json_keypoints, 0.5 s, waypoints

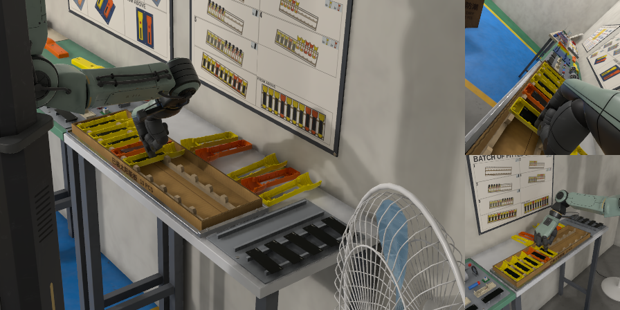R 408 -69 31, 9 -5 -99, 53 85 1, 0, tips 27 52 97, 24 55 148, 8 52 90, -14 48 80. Base. Camera -1048 -806 870, 83 31 -46, 36 -93 2
{"arm": {"points": [396.7, -63.1, 150.3, 402.6, -77.3, 30.9, 413.1, -60.3, 31.1], "thumb": [27.1, 52.3, 96.7], "index": [23.6, 54.5, 147.9], "middle": [7.8, 52.2, 90.0], "ring": [-13.7, 48.5, 80.0]}, "base": [0.0, 0.0, 0.000]}

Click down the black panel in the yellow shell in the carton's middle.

{"arm": {"points": [400.9, -55.2, 162.5, 405.9, -70.3, 43.1, 416.4, -53.3, 43.1], "thumb": [27.0, 52.9, 96.6], "index": [22.7, 60.5, 149.8], "middle": [7.8, 52.2, 89.9], "ring": [-13.7, 48.5, 79.9]}, "base": [0.4, 0.0, 0.000]}
